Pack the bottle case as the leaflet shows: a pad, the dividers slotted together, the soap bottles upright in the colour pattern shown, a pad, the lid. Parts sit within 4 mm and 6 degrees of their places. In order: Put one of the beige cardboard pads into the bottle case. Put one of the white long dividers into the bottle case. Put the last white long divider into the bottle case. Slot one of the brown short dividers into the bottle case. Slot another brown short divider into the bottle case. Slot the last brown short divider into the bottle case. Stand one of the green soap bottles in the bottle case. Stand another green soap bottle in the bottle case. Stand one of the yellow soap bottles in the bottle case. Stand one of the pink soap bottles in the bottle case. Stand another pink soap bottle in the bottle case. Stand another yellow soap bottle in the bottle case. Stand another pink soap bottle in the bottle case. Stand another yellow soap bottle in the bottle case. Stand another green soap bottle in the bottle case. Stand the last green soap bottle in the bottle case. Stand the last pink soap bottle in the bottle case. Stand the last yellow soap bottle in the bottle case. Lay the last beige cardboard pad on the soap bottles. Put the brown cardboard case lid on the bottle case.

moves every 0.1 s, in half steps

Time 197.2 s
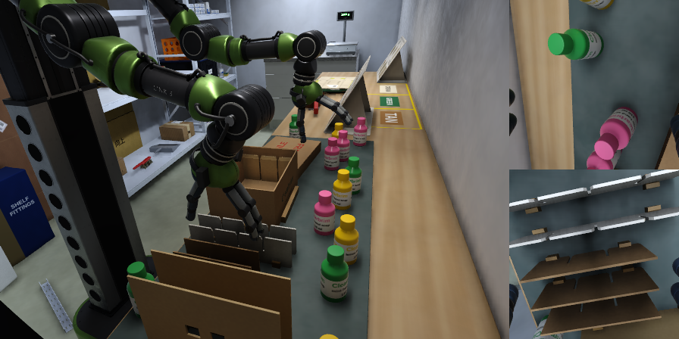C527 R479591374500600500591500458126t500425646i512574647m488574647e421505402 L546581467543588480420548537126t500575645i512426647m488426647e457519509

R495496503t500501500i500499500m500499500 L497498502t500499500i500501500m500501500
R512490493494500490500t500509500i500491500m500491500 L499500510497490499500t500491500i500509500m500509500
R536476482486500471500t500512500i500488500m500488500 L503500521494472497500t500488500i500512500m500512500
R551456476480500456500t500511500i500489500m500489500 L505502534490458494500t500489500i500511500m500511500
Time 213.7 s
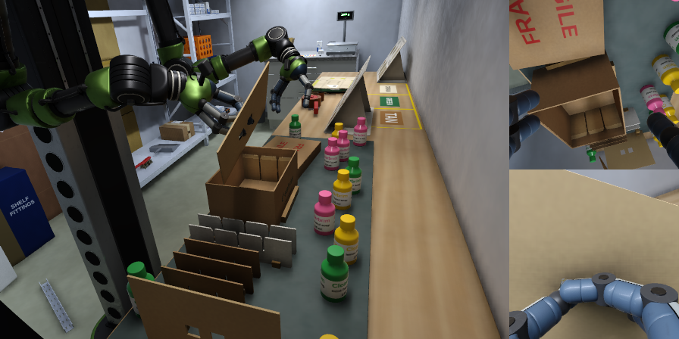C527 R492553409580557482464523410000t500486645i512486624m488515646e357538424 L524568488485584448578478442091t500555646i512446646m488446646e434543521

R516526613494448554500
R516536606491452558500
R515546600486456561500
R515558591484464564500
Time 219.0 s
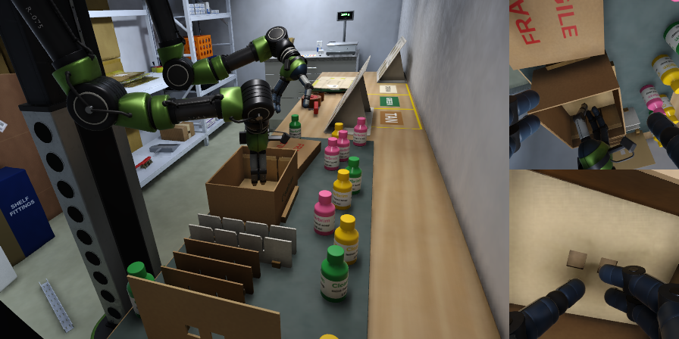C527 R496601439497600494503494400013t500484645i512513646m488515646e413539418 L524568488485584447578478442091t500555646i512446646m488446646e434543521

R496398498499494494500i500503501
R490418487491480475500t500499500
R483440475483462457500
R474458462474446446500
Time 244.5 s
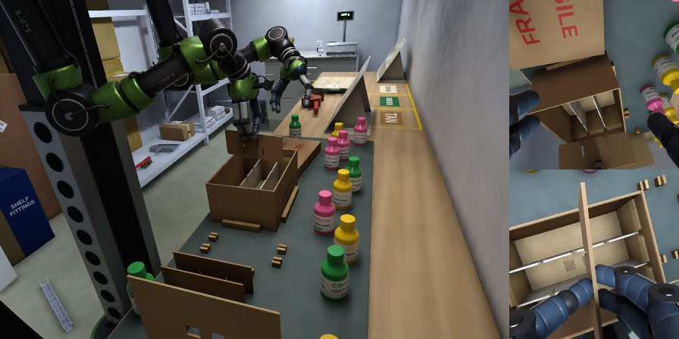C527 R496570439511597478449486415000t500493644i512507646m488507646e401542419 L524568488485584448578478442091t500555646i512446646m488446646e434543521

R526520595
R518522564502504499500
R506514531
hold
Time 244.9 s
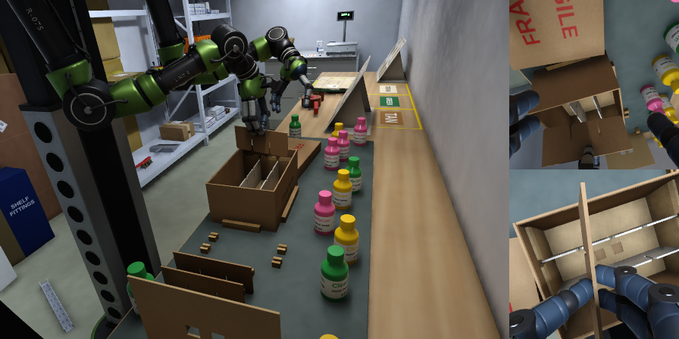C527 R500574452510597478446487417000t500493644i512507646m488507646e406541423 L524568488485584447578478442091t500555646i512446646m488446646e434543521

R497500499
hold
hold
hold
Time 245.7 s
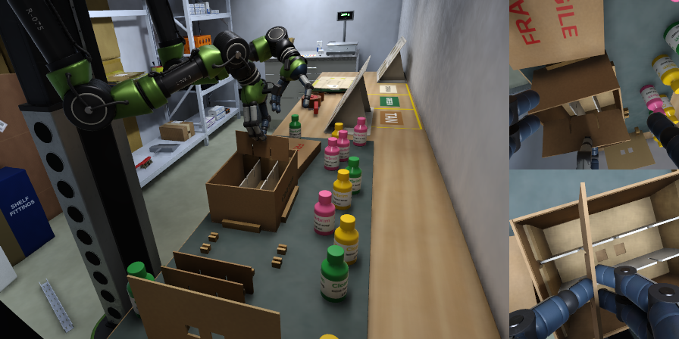C527 R500577452510597477448485416000t500493644i512507646m488507646e406541423 L524568488485584447578478442091t500555646i512446646m488446646e434543521

R497538499500482500500
R497542499502474499500
R496548498501470497500
R496550498501474497500
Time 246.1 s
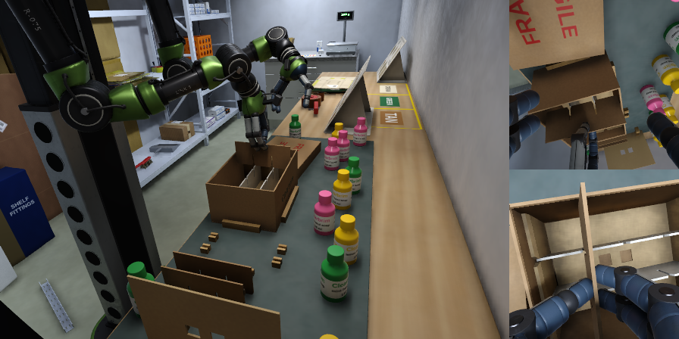C527 R500586452514597479461485409000t500493644i512507646m488507646e404541422 L524568488485584447578478442091t500555646i512446646m488446646e434543521

R496552498500482500500
R497548499
R497540499
R497534499
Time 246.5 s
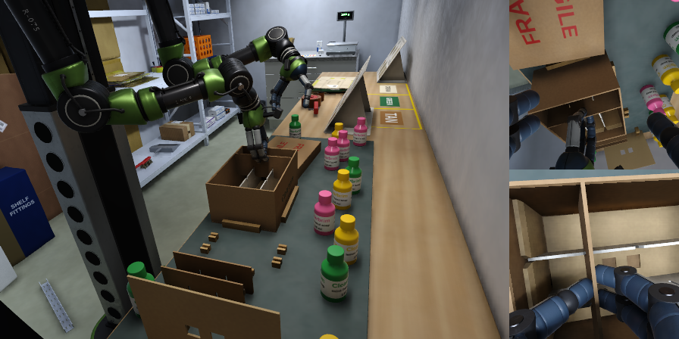C527 R500594452514597479467485407000t500493644i512507646m488507646e403541422 L524568488485584448578478442091t500555646i512446646m488446646e434543521

R497532499503500498500
R497532499505500497500
R496534498511498496500
R496534498515496494500
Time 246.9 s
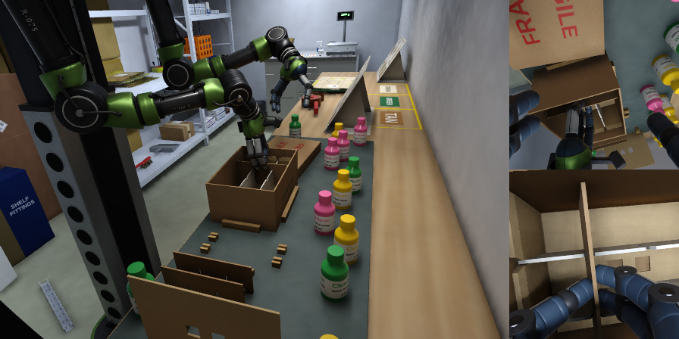C527 R500600452516597484467490406000t500493644i512507646m488507646e402542421 L524568488485584447578478442091t500555646i512446646m488446646e434543521

R496530498515496494500
R496522498513498495500t500519490i500482491
R496514498
hold
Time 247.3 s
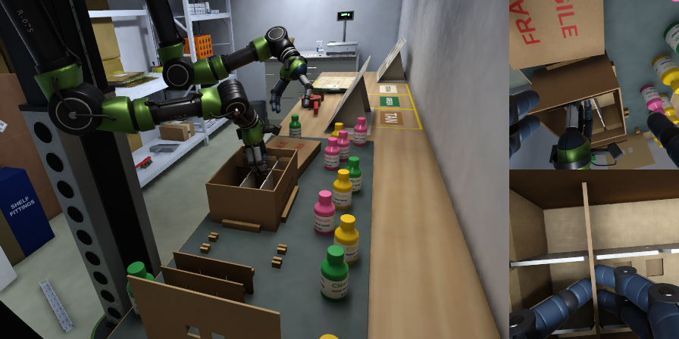C527 R500604452519598490468497405000t500492644i512507646m488506646e400542420 L524568488485584448578478442091t500555646i512446646m488446646e434543521

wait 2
Rt500515493i500487494m500487494
Rt500505498i500495498m500495498
Rt500499500i500501500m500501500
Rt500498500i500502500m500502500
Rt500497500i500503500m500503500
Rt500496500i500504500m500504500
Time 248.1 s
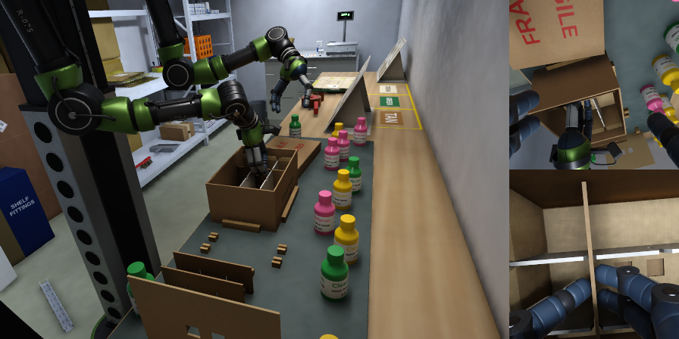C527 R500604452519598491468497405003t500489645i512509646m488509646e400542420 L524568488485584447578478442091t500555646i512446646m488446646e434543521

Rt500494500i500506500m500507500
hold
Ri500504500
hold
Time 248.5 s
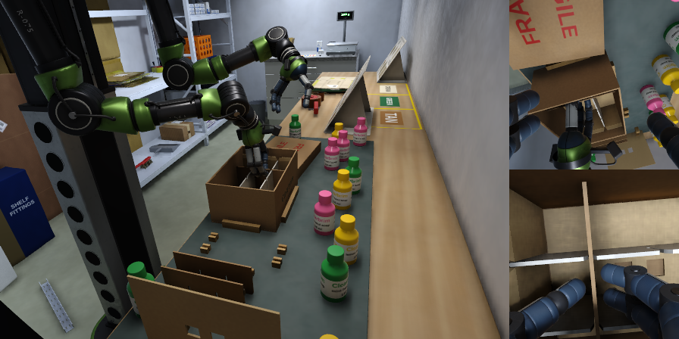C527 R500604452519598491468497405014t500484645i512515646m488515646e400542420 L524568488485584447578478442091t500555646i512446646m488446646e434543521

R497494499
R497468499
R498438497
R495414482
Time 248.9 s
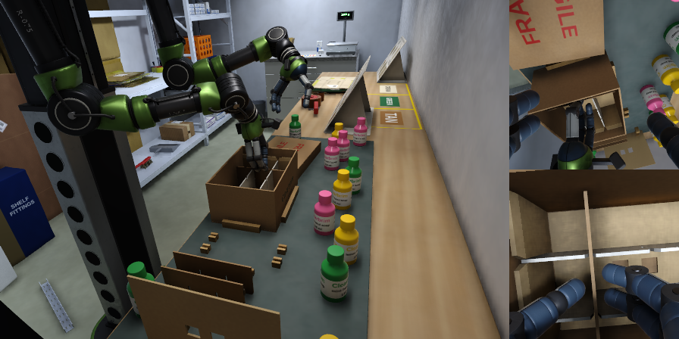C527 R500598452519598491468497405015t500484645i512515646m488515646e399542420 L524568488485584447578478442091t500555646i512446646m488446646e434543521

R487410461498500501500
R474428423
R462454388497500502500
R454476363497502502500
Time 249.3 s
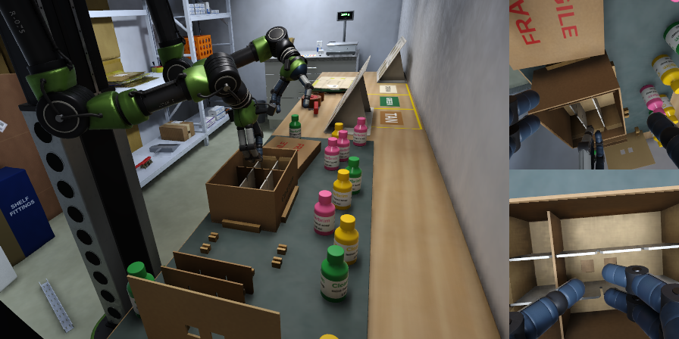C527 R496586441519598490468496405015t500484645i512515646m488515646e395543418 L524568488485584447578477442091t500555646i512446646m488446646e434543521

R452490355495502503500
R453498352494502501500
R453504352494502501500
R451510353495502503500
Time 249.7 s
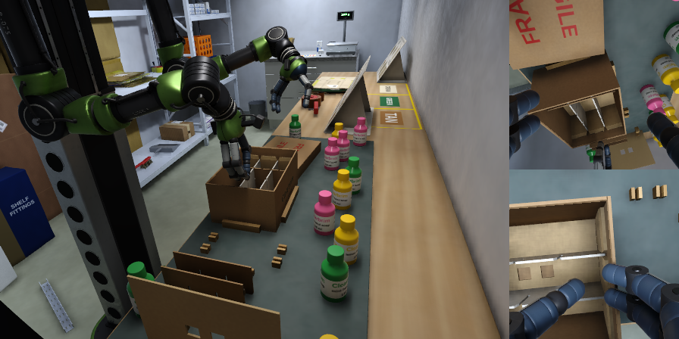C527 R487586412518598487467494406015t500484645i512515646m488515646e388543416 L524568488485584447578477442091t500555646i512446646m488446646e434543521

R452514355493502504500
R452520355492502502500
R454524354492502502500
R453530356
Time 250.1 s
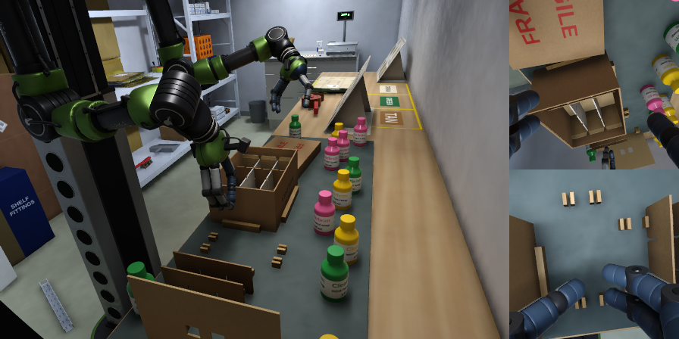C527 R480589386517597484466490406015t500484645i512515646m488515646e387543416 L524568488485584447578477442091t500555646i512446646m488446646e434543521

R455538360495502503500
R460550378495502503500
R469560400
R480568440496502500500
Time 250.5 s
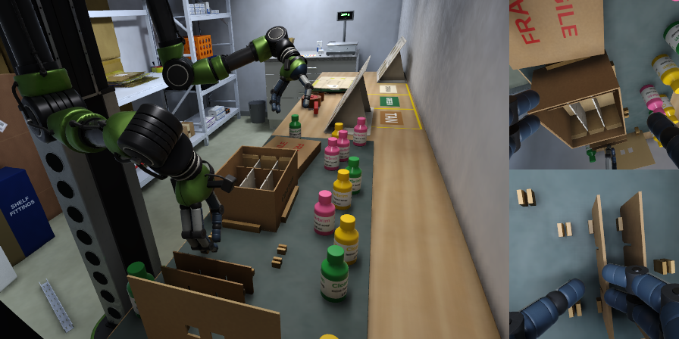C527 R474596367515597483466489407015t500484645i512515646m488515646e391543413 L524568488485584448578478442091t500555646i512446646m488446646e434543521

R489566472
R494548494
hold
hold
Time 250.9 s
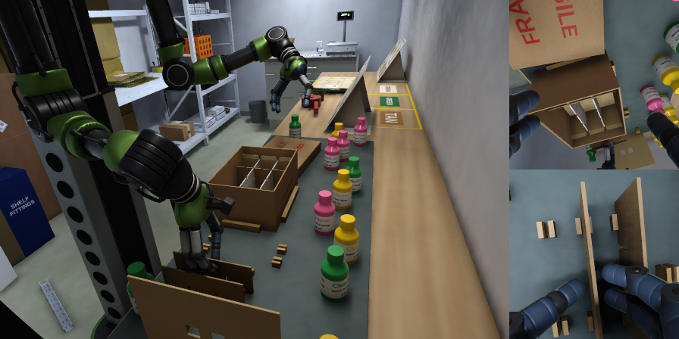C527 R473606363515597481465487407015t500484645i512515646m488515646e391543413 L524568488485584448578478442091t500555646i512446646m488446646e434543521

hold
hold
Rt500503500i500496500m500496500
hold
Ri500496500
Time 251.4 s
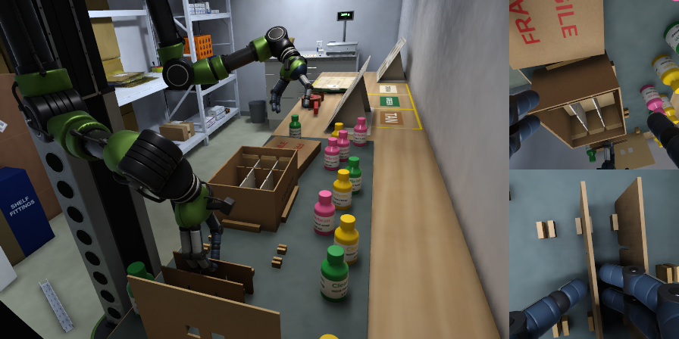C527 R473606364515597481465487407010t500486645i512512646m488513646e391543413 L524568488485584448578478442091t500555646i512446646m488446646e434543521

Rt500503500i500496500m500496500
Rt500503500i500496500m500496500
Rt500503500i500496500m500496500
Rt500503500i500496500m500496500
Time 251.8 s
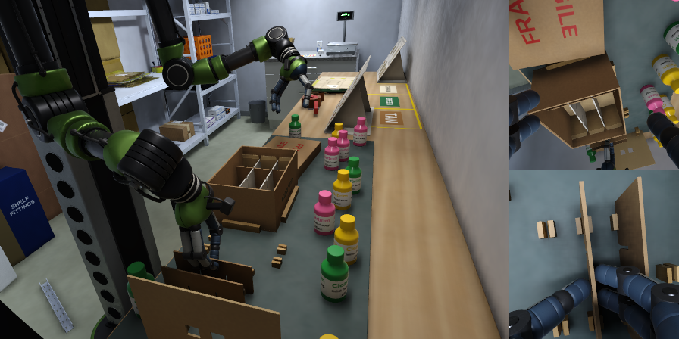C527 R473606364515597481465487407003t500489645i512509646m488509646e391543413 L524568488485584448578478442091t500555646i512446646m488446646e434543521

Rt500503500i500496500m500496500
Rt500499500i500499500m500501500
Rt500507496i500494497m500495497
Rt500515492i500488494m500488494
Rt500521489i500484492m500484492
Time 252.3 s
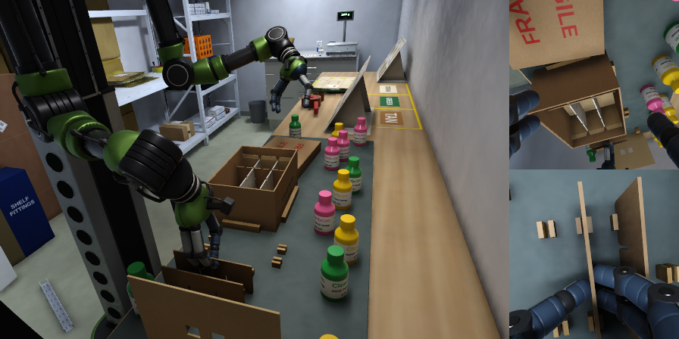C527 R473606364515597481465487407000t500491644i512506646m488507645e391543413 L524568488485584448578478442091t500555646i512446646m488446646e434543521

R498482501i500485492
R498452501t500518490
R501418511500502500500i500484492
R508392526500504500500
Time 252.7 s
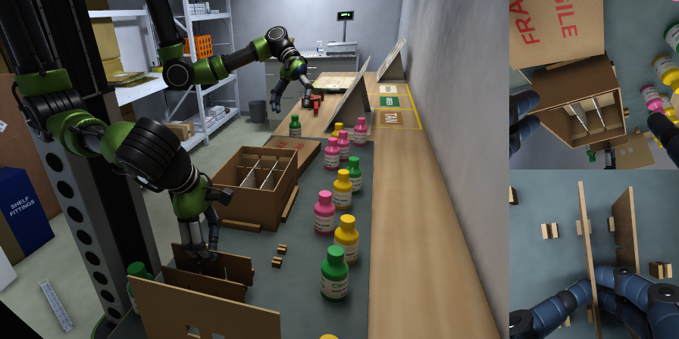C527 R473599364515597481465487407000t500492643i512506646m488506645e391543413 L524568488485584448578478442091t500555646i512446646m488446646e434543521

R514384554500506500500
R524392587500508500500
R532408617501510502500
R538428637501512502500
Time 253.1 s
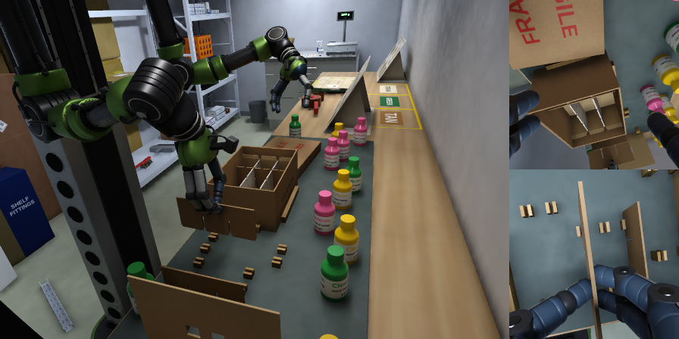C527 R476582374514597480461487409000t500492643i512506646m488506645e389543415 L524568488485584448578478442091t500555646i512446646m488446646e434543521

R542444647500512500500
R542460651502512499500
R544470654502512499500
R544480654502512499500
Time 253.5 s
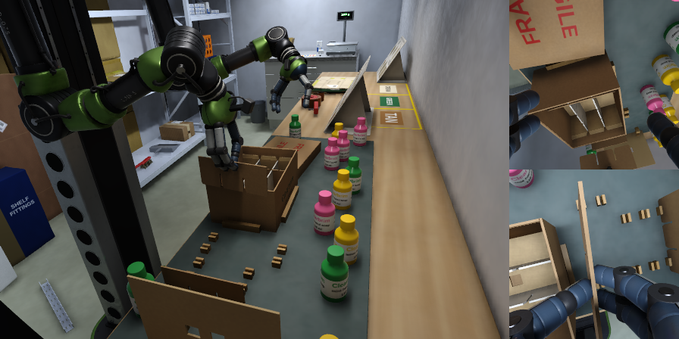C527 R484572403512597478454486412000t500492643i512506646m488506645e389543416 L524568488485584448578478442091t500555646i512446646m488446646e434543521

R544490654502510499500
R542500651502510499500
R537510635502508499500
R530524610502506499500
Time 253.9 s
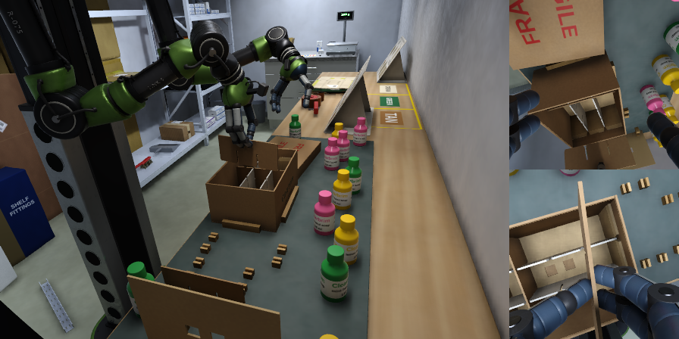C527 R491571426510597478449486415000t500492643i512506646m488506645e396543418 L524568488485584448578478442091t500555646i512446646m488446646e434543521

R519526574502504499500
R510518538
hold
hold
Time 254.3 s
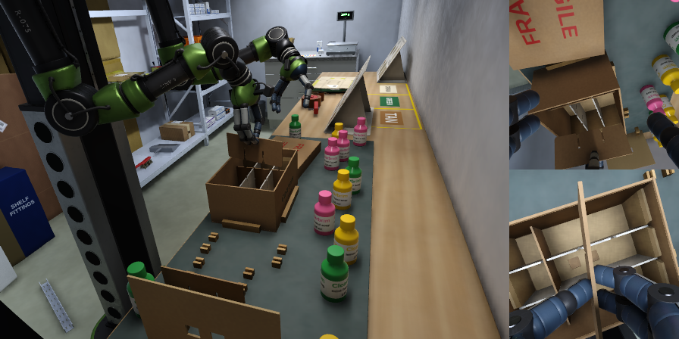C527 R495574439510597478447486417000t500492643i512506646m488506645e399542419 L524568488485584447578478442091t500555646i512446646m488446646e434543521

R497500499
hold
R497506499501500497500
R499516498500500496500
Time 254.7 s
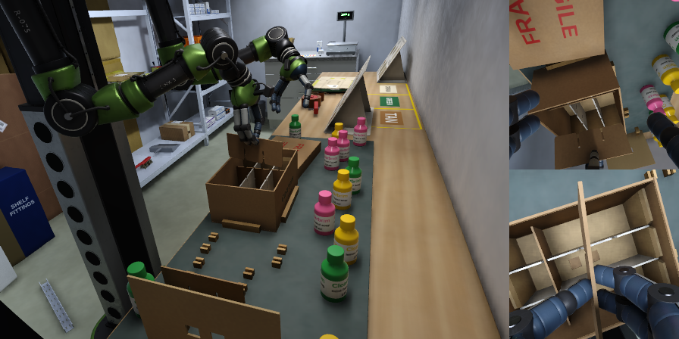C527 R495575439511597478447487416000t500492643i512506646m488506645e398542419 L524568488485584448578478442091t500555646i512446646m488446646e434543521

R498526497
R499530498499498498500
R499534498499490498500
R499540498499478498500
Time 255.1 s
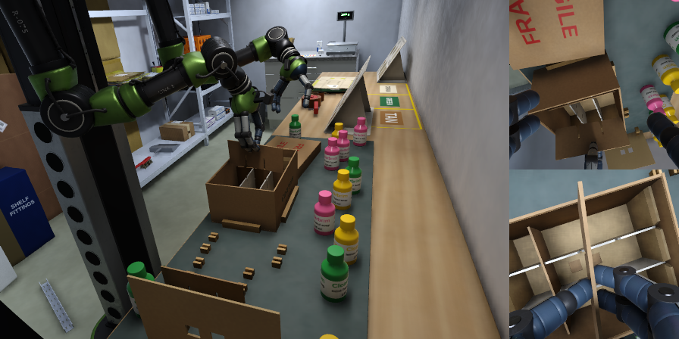C527 R495580439512597478448487416000t500492643i512506646m488506645e396543419 L524568488485584448578478442091t500555646i512446646m488446646e434543521

R497546499500470500500
R497550499500470500500
R497552499502478499500
R497550499
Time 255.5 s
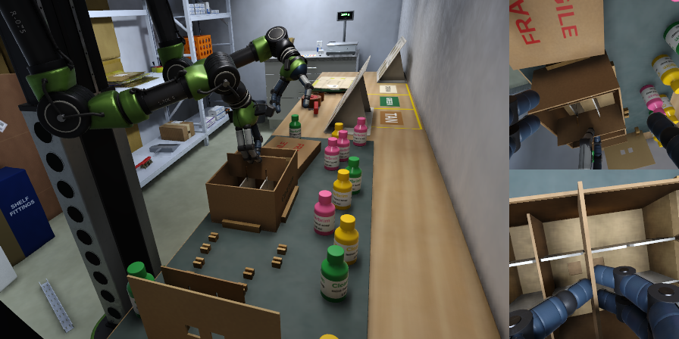C527 R495589439516597480463487408000t500492643i512506646m488506645e395543418 L524568488485584448578478442091t500555646i512446646m488446646e434543521

R497544499t500517491i500484491
R497536499
R497532499500500500500
R497532499
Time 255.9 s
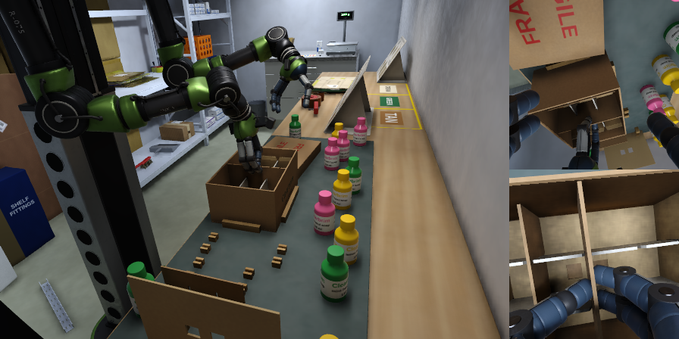C527 R495596439516597481464488407000t500492643i512506645m488506645e394543418 L524568488485584448578478442091t500555646i512446646m488446646e434543521

R498532501
R498534501
R498532501
R497528499
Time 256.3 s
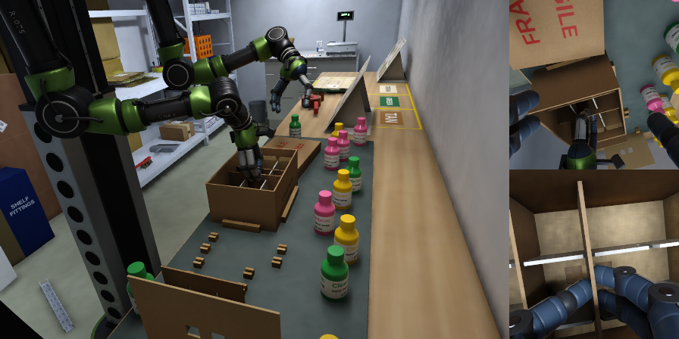C527 R495602439516597481464487407000t500492643i512506645m488506645e395543418 L524568488485584448578478442091t500555646i512446646m488446646e434543521

R497518499
hold
hold
hold
Rt500509496i500491496m500492496
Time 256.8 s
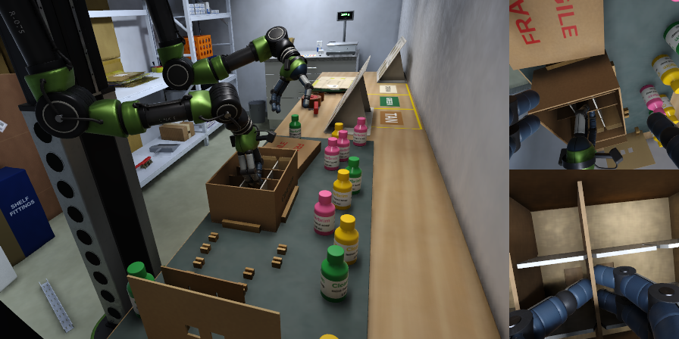C527 R495604439516597481464488407000t500491644i512507646m488507646e395543418 L524568488485584447578478442091t500555646i512446646m488446646e434543521

Rt500501500i500499500m500499500
Rt500499500i500501500m500501500
Rt500497500i500503500m500503500
R499502498t500496500i500504500m500504500
hold
Ri500505500m500504500
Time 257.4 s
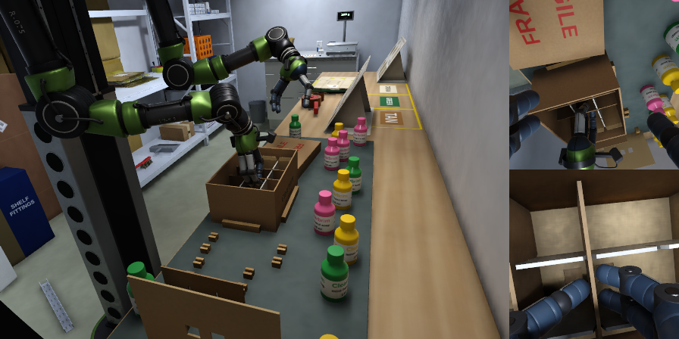C527 R495605439516597481464488407007t500487644i512511646m488511646e395543418 L524568488485584448578478442091t500555646i512446646m488446646e434543521

Rt500498501i500504500m500504500
R497482499t500498501i500504500
R497452499t500497501m500503501
R495426491
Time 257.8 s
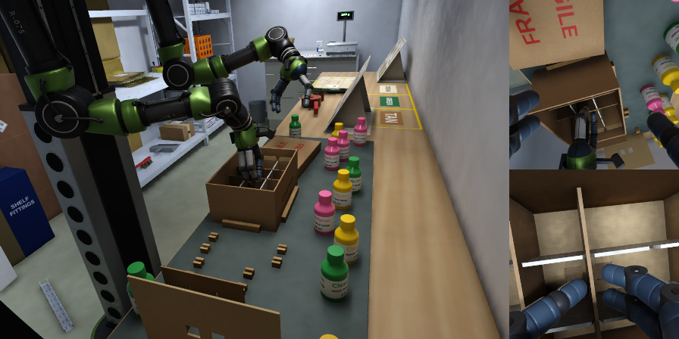C527 R495602439516597481464488407012t500485645i512514646m488514646e394543418 L524568488485584448578478442091t500555646i512446646m488446646e434543521

R491410480i500501501
R482418448
R469438409
R460464378
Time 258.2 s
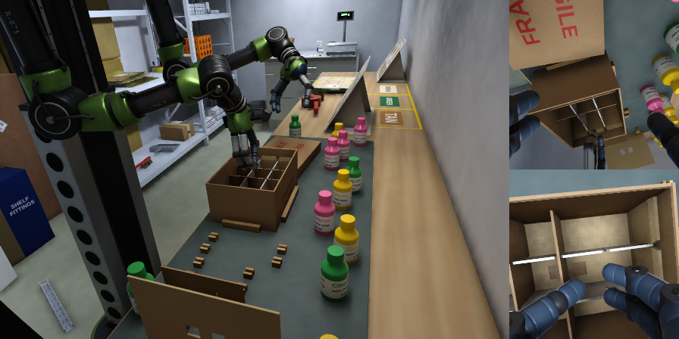C527 R493588431517597481464488407014t500484645i512516647m488515647e392543417 L524568488485584447578478442091t500555646i512446646m488446646e434543521

R454482363
R453494356
R453500356498500501500
R453508356
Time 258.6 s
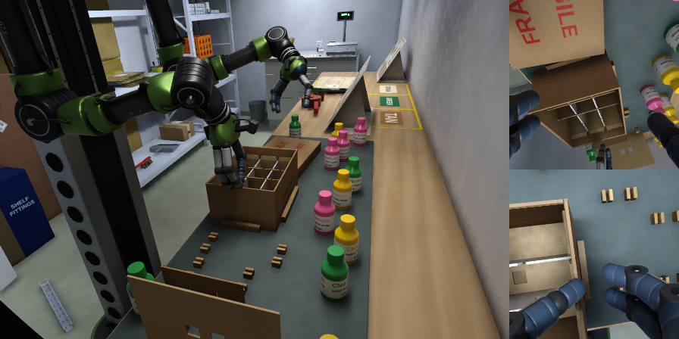C527 R485586406517597481464488407014t500484645i512515647m488515647e386543417 L524568488485584447578477442091t500555646i512446646m488446646e434543521

R454510358
R454516358
R454520358
R454526358
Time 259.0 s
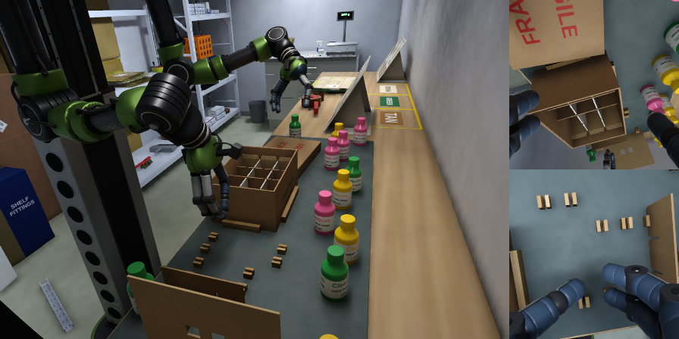C527 R477588381517597482465488407014t500484645i512515647m488515647e387543416 L524568488485584447578478442091t500555646i512446646m488446646e434543521

R455534360
R459544371499500503500
R465556393
R476564426
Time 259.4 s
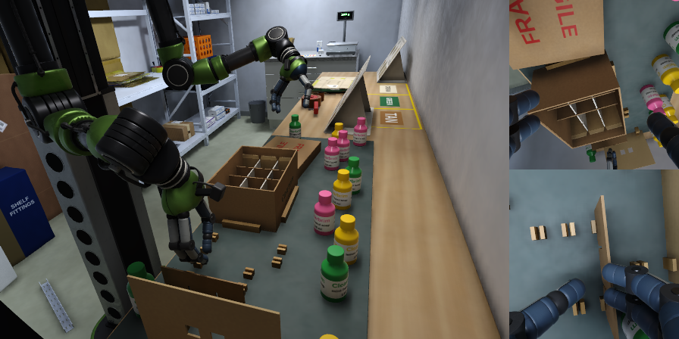C527 R470597357516597482465489407014t500484645i512515647m488515647e392543411 L524568488485584448578478442091t500555646i512446646m488446646e434543521

R487568461
R495556487
R497534499
R498512501
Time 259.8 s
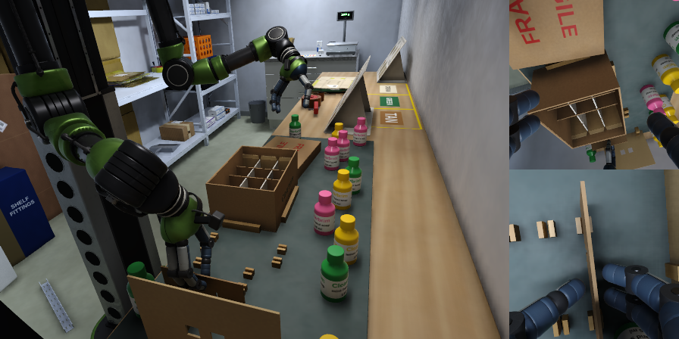C527 R469606354515597481465488407014t500484645i512515647m488515647e394543409 L524568488485584448578478442091t500555646i512446646m488446646e434543521

hold
hold
Rt500503501i500495500m500496500
Rt500504501i500494500m500495500
Rt500504500i500494500m500495500
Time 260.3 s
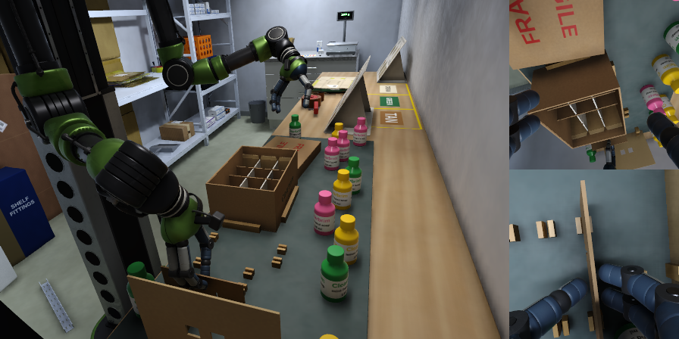C527 R469606354515597481465488407008t500486646i512512647m488512647e394543409 L524568488485584448578478442091t500555646i512446646m488446646e434543521

Rt500506500i500494500m500495500
Rt500506500i500494500m500495500
Rt500505500i500495500m500495500
R498494501t500504498i500496498m500497499
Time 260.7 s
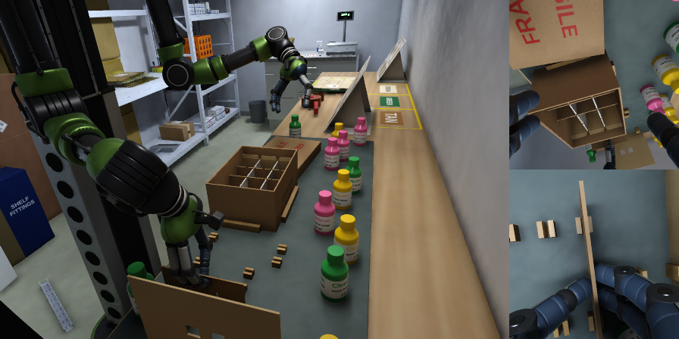C527 R469606354515597481465488407000t500491646i512508648m488508647e394543409 L524568488485584448578478442091t500555646i512446646m488446646e434543521

R498470501t500512493i500490494m500491495
R498442505t500520488i500484491m500485492
R505418525500502500500t500522487i500482490m500484491
R512412553500506500500t500520488i500482491m500484492
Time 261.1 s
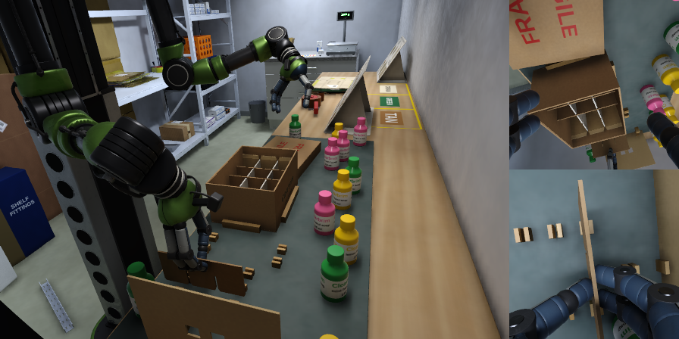C527 R470596356515597481464488408000t500493644i512507646m488507646e393543410 L524568488485584448578478442091t500555646i512446646m488446646e434543521

R524414587500508500500t500520489
R531422611500510500500
R535432627500510500500
R536440633500512500500
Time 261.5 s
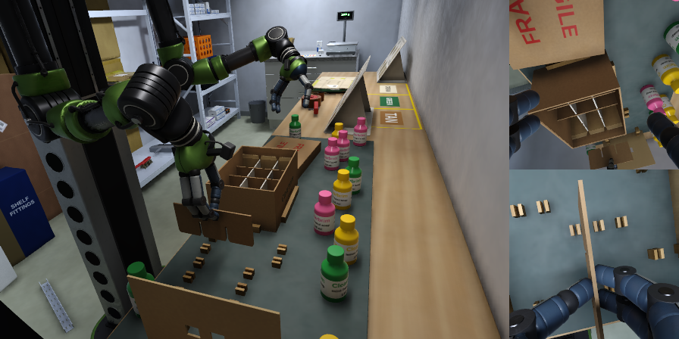C527 R475582375514597479459487410000t500493644i512506646m488507646e389543415 L524568488485584448578478442091t500555646i512446646m488446646e434543521

R538446637500512500500
R539452639502512499500
R540458640502512499500
R539464641502512499500
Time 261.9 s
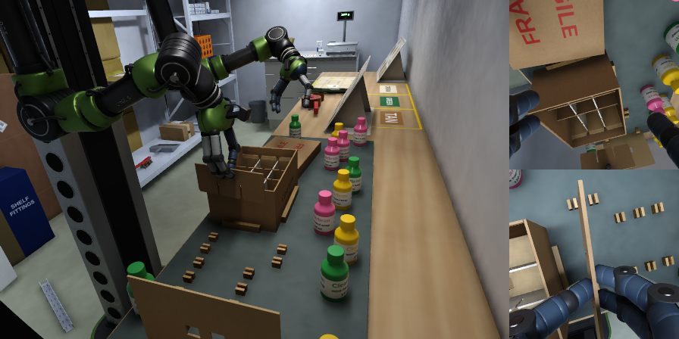C527 R481575396512597478453486413000t500493644i512506646m488507646e387543416 L524568488485584448578478442091t500555646i512446646m488446646e434543521

R539474639502510499500
R537484631502508499500
R532504609502506499500
R523520581501506497500
